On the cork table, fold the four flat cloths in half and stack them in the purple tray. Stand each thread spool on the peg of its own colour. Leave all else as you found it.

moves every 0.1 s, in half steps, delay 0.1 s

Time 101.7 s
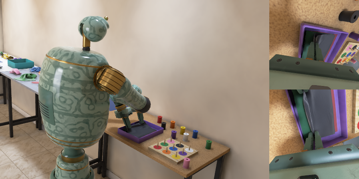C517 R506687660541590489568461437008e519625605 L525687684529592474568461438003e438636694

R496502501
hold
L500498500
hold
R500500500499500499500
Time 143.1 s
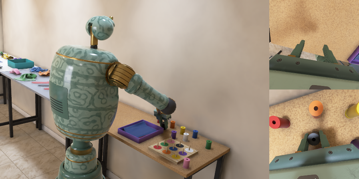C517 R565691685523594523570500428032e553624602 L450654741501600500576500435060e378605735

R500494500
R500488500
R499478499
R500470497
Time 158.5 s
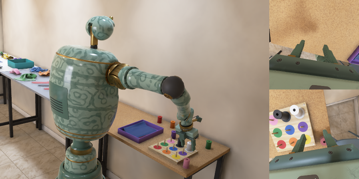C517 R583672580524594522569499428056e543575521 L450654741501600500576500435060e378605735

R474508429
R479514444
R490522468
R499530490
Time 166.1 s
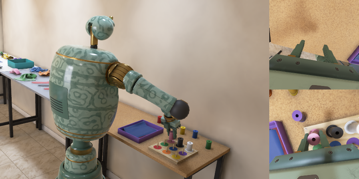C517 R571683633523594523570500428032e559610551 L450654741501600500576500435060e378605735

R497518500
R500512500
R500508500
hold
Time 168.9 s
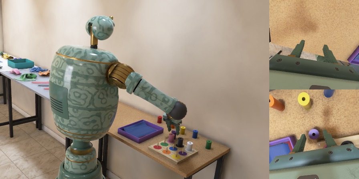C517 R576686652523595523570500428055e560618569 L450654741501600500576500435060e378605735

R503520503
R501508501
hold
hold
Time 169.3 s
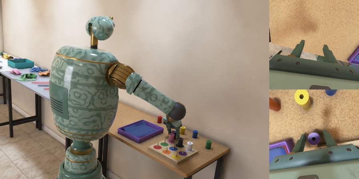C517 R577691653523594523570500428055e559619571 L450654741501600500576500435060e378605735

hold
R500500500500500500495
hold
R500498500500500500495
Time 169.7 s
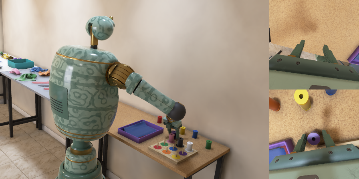C517 R577691653523594523570500428050e559619571 L450654741501600500576500435060e378605735

hold
R499498499500500500495
hold
R500500500500500500495
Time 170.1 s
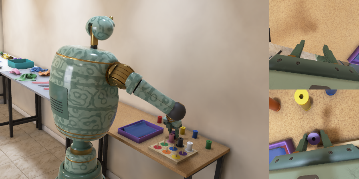C517 R577691653523594523570500428040e559619571 L450654741501600500576500435060e378605735

hold
R500500500500500500495
hold
R499498499500500500495
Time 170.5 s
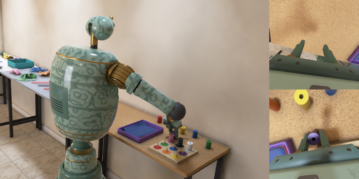C517 R577691653523594523570500428033e559619571 L450654741501600500576500435060e378605735

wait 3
R500494500
R500488500
R501478499
R500468497
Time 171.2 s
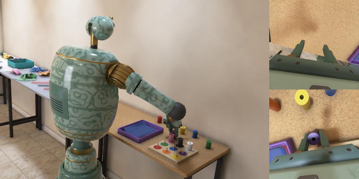C517 R577690653523594523570500428032e560619571 L450654741501600500576500435060e378605735

R500456497
R500446494
R502438485
R503436470
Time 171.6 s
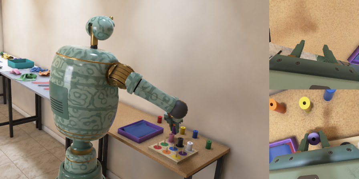C517 R577681652523594523570500428032e561615569 L450654741501600500576500435060e378605735

R504448448
R508464431
R508482423
R508494420
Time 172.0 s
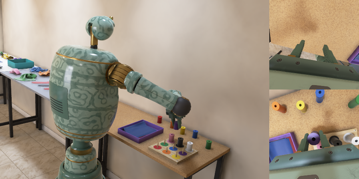C517 R578670642524594523570500428032e562608558 L450654741501600500576500435060e378605735

R509500417
R510502416
R509504414
R507504418
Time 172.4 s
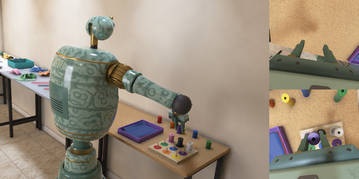C517 R580670625524594523570500428032e558600543 L450654741501600500576499435060e378605735

R507504421
R507504427
R508510437
R505518449499500501500
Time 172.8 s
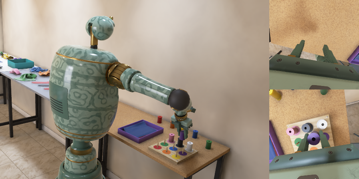C517 R582670608524594523570500428032e552591531 L450654741501600500576500435060e378605735

R502524460
R502524469
R501516480
R501510489
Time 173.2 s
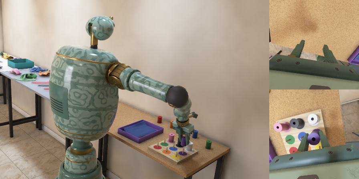C517 R582675599523595523570500428032e550587528 L450654741501600500576500435060e378605735

R500506494
hold
hold
hold
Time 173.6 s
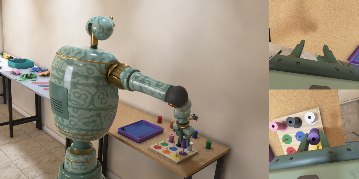C517 R583677598523595523569500428032e550587528 L450654741501600500576500435060e378605735

R500500503
R498502504
R498506504
R499508501
R500514500
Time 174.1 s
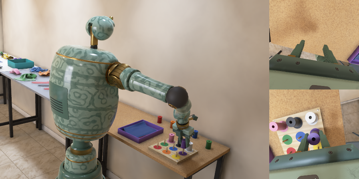C517 R582678598523595523569500428032e550588528 L450654741501600500576500435060e378605735

R500518500
R499522499
R499524499
R499524499
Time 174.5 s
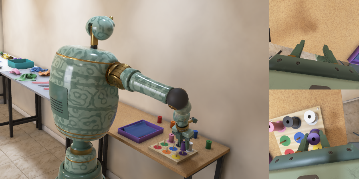C517 R583682598523595523569500428032e551590529 L450654741501600500576500435060e378605735

R499522501
R500516500
R499510499
hold
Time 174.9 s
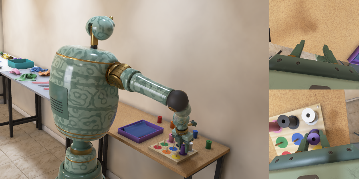C517 R583686598523595523569500428032e551592530 L450654741501600500576500435060e378605735

hold
hold
R500498500500500500514
hold
hold
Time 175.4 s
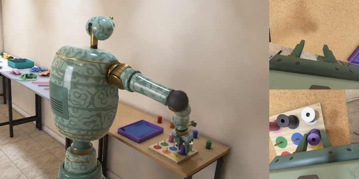C517 R582686598523595523569500428047e551593530 L450654741501600500576500435060e378605735

R500500500
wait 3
R500496500
R500490500
R500482500
R499476499
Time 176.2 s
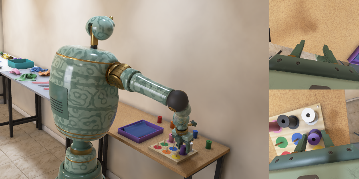C517 R583685598523595523569500428046e551592530 L450654741501600500576500435060e378605735

R500468500
R504462502500500500503
R514458509
R528460516500500500505
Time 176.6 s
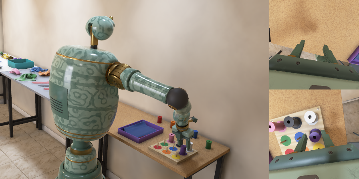C517 R582680599523595523569500428046e551589529 L450654741501600500576500435060e378605735

R541472525
R551484532
R558492537
R562494539499500499503
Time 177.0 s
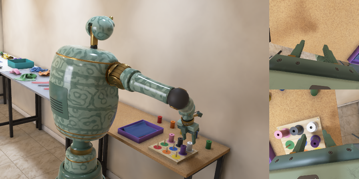C517 R591673604523595523570500428053e552591531 L450654741501600500576500435060e378605735

R565494539e525528545
R563496537
R565500539
R566504540
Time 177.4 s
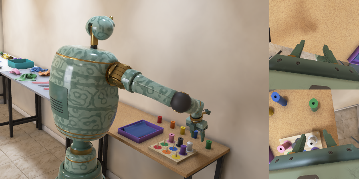C517 R604672612523595523570500428056e557597540 L450654741501600500576500435060e378605735

R566506540
R562510539
R549516531
R538524525
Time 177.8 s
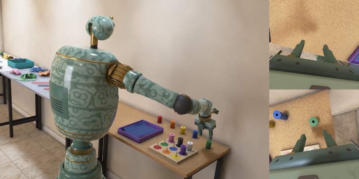C517 R618674620523595523570501428056e562604553 L450654741501600500576500435060e378605735

R525540518
R516552515
R511554509
R508544509
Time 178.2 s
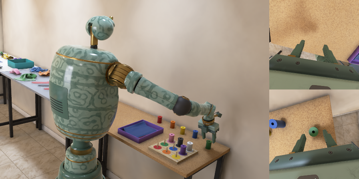C517 R624681625523595523570500428056e563609563 L450654741501600500576500435060e378605735

R507532507
R505524506
R504518502
R503510500
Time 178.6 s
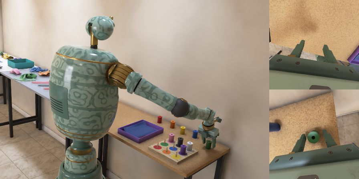C517 R626689627523594523570500428056e562614569 L450654741501600500576500435060e378605735

R500504500
hold
hold
hold
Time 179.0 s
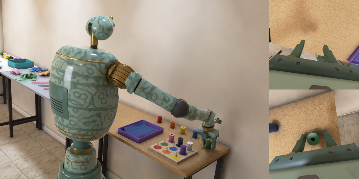C517 R626691627524594523570500428056e562614570 L450654741501600500576500435060e378605735

R500498503500500500495
hold
R500500503
R500500500500500500495
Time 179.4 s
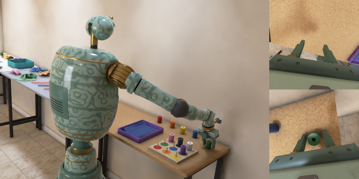C517 R626691627524594523570500428051e562614571 L450654741501600500576500435060e378605735

hold
R500498500500500500495
hold
R500498500500500500495
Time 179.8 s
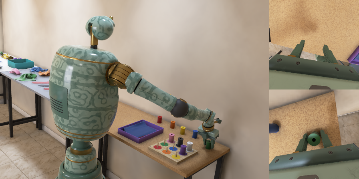C517 R626691627524594523570500428041e562614571 L450654741501600500576500435060e378605735

hold
R499500499500500500495
R499500499
R499500499500500500495
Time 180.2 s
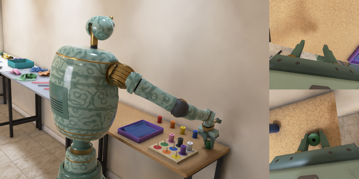C517 R626691627524594523570500428032e562614571 L450654741501600500576500435060e378605735

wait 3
R499496499
R499490499
R500480500
R499472501
R500462500
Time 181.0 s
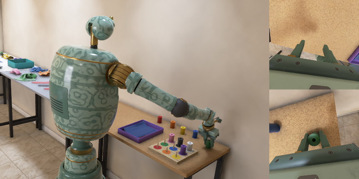C517 R626689627524594523570500428032e562614570 L450654741501600500576500435060e378605735

R499452499
R489442499
R479438497e506464465
R461444495
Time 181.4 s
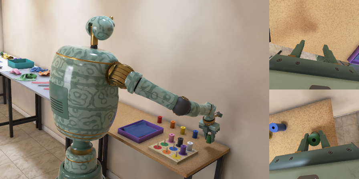C517 R625679627524594523570500428032e563609565 L450654741501600500576500435060e378605735

R444454494
R430472493
R421486493
R417496494
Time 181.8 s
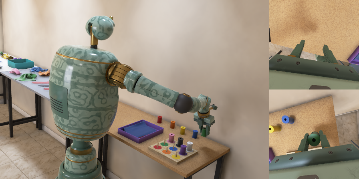C517 R614670626524594523570500428032e562603555 L450654741501600500576500435060e378605735

R415500493
R414502494
R413502493501500501500
R414502494
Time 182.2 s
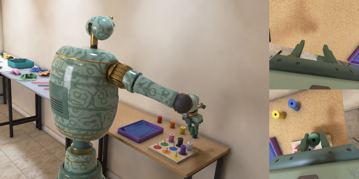C517 R597669625524595522570499428032e560600547 L450654741501600500576500435060e378605735

R415502493
R418502493
R421504493
R428504495
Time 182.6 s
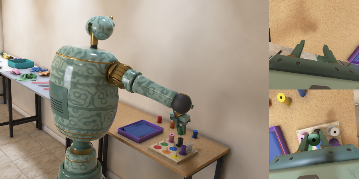C517 R579670623524594523569500428032e558599542 L450654741501600500576500435060e378605735

R437504495
R448512496
R456520496
R468524497
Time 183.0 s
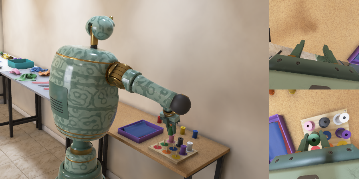C517 R566671622524595522569500428032e557600541 L450654741501600500576500435060e378605735

R476522497
R483516499
R489510499
hold
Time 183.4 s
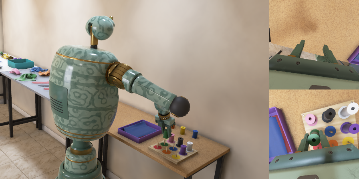C517 R560676622523595522570500428032e557603542 L450654741501600500576500435060e378605735

R499500499
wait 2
R500502500
R500504500
R500510500
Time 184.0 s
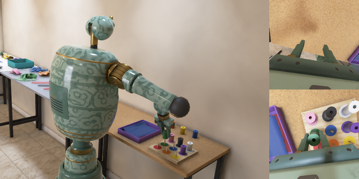C517 R560677622523595522570500428032e557603542 L450654741501600500576500435060e378605735

R500516500
R500520500
R499522499
R499522499
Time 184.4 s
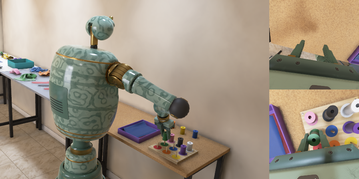C517 R560680622523595522570500428032e556605543 L450654741501600500576500435060e378605735

R499522499
R500520500
R500518500
R500512500
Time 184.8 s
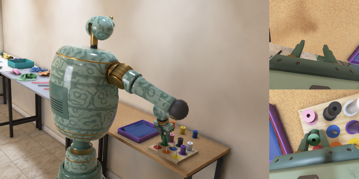C517 R560685622523595522570500428032e556607543 L450654741501600500576500435060e378605735

R499506499
R499502499
hold
R500500500
